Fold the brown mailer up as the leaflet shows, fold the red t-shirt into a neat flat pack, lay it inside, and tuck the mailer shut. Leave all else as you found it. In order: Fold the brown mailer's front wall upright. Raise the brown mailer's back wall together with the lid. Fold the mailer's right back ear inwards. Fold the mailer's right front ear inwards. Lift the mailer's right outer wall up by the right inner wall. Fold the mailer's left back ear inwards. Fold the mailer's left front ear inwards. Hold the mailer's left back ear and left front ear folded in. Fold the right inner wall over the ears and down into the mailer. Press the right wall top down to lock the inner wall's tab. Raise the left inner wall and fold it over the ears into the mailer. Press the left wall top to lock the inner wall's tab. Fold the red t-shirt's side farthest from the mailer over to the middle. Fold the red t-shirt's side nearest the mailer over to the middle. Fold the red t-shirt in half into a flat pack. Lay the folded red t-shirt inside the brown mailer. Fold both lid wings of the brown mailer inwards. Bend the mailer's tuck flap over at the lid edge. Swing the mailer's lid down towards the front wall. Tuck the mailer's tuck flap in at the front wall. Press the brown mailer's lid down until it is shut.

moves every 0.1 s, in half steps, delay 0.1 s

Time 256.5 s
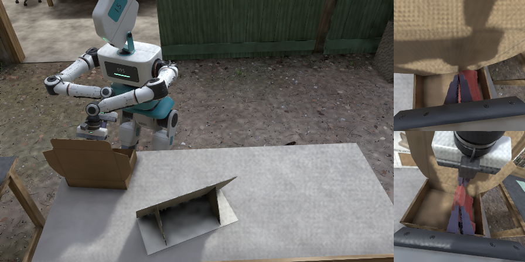C542 R370779534482567428402483509005e309730598 L366780504481590460402484509006e451705546

R525520498 L522520497501500502500
R525520498501500502500 L524520496
R524520496 L526522496
R526522496e528504489 L526524496501498502500
R526524496501498502500 L526524496
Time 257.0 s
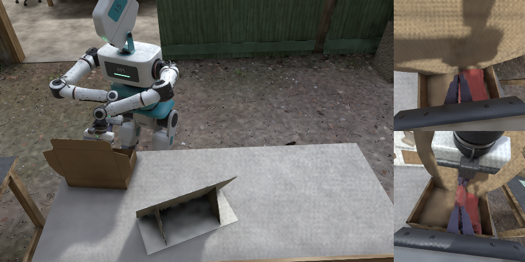C542 R377785533481567428402482510005e317733594 L374786503480589460402482509006e459708545

R527522497 L526522496499500503500
R527522497 L527522497
R524518496501500502500 L524522496
R522518497 L521522495
R520518497 L520520496501500502500
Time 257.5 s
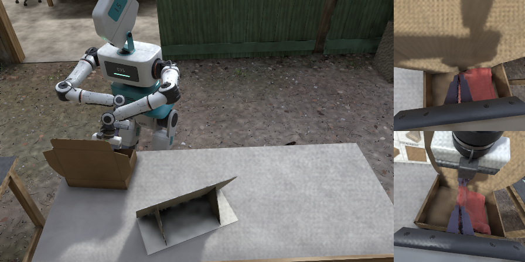C542 R384791532480567429402480509005e324736592 L381792502479589459402481509006e466711545

R520516496 L520518497
R522516497499500503500 L520518497501500502500
R520518497 L521520495
R520518497 L520522497
R520518496 L520522497
